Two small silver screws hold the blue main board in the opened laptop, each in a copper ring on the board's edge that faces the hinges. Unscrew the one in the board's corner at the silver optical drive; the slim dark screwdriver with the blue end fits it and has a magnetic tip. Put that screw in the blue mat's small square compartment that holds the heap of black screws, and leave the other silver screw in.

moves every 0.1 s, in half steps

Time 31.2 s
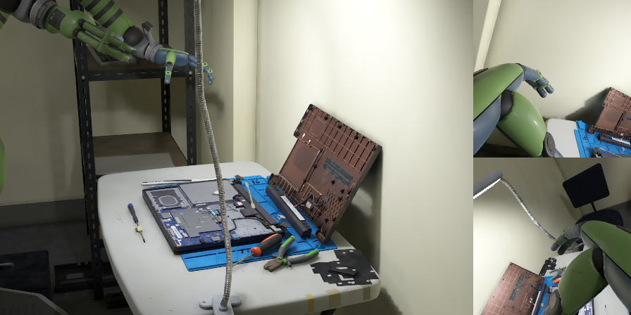C518 R441544579583547529530507405118t515472641i523610644m506610644e301489557 L464589717538548421411495455118t515527641i523390644m506390644e351500735

R497498499 L497498499m500501500
R500498491 L494498485503500501500t500495502i500506500m500506500
R503496480 L490500460508502503500t500489502i500512500m500512500
R507494462 L485504424514504506500t500489501i500512500m500512500
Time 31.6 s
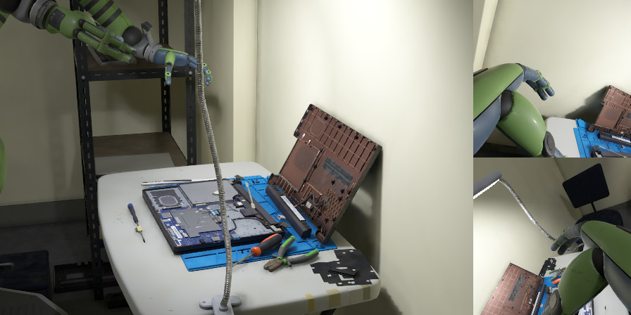C518 R441544578583547529530507405118t515472641i523610644m506610644e301489557 L463589714537550421411495455105t515519643i523399644m506399644e351500735

R511494447 L478508392523504509500t500492503i500512500m500512500
R513494434 L474510369526506511500t500489501i500512500m500512500
R515494429 L472510359529506512500t500487500i500512500m500512500
R517492428 L470510356531506511500t500490499i500512500m500512500e490468415
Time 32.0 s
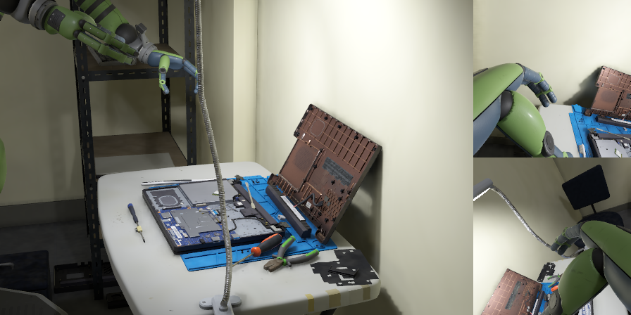C518 R444543568583547529530507405118t515472641i523610644m506610644e300490557 L460592695532562428410496457075t515505645i523415644m506415644e348496727

R517492428 L470512356531506511500i500512500m500512500e492470398
R517492428 L469512354531506511500i500512500m500512500e493472379
R517494428 L471514353530506514500t500495499i500512500m500512500e491478367
R513492434 L471510353529506512500t500494501i500512500m500512500e488482355
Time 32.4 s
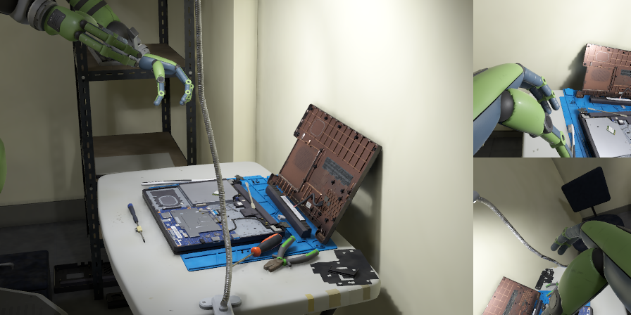C518 R447542558583547530530507405118t515472641i523610644m506610644e301489557 L455594675526573437409497459059t515503645i523429644m506429644e347491710

R512494444 L471512353531506511500t500489501i500512500m500512500
R507494462 L472510355531506511500t500489501i500505500m500505500
R502496478 L472512355531506511500t500489501i500504500m500504500
L472512355531506511500t500488501
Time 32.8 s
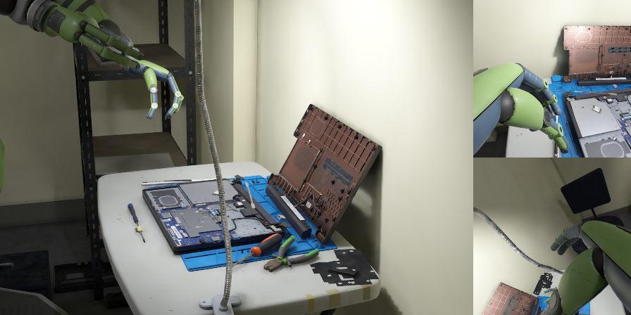C518 R448542550583547529530507405118t515472641i523610644m506610644e302489556 L451597652519584449408498462036t515490646i523439644m506439644e345490686

R497496499 L471514353531506511500t500488501
L471514353531506511500t500497500i500503499m500502499
L471514353529506512500t500490501i499508497m500505498
L472514355529506512500t500497500i500499500m501500500
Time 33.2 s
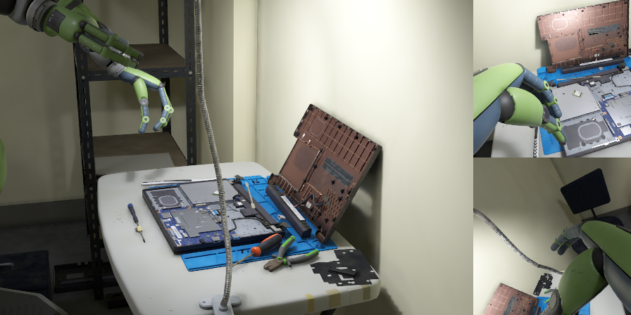C518 R448542550583547529530507405118t515472641i523610644m506610644e302489557 L446600629511592464406498465021t515479647i523444643m506443643e341493667

L472514355529506512500t500494500i500501500m500501500e501540411
L472518355531506511500t500489499i499504498m500502499e507548410
L470526356531506511500t500501500i500498501m500498501
L473538361531506511500m500497501
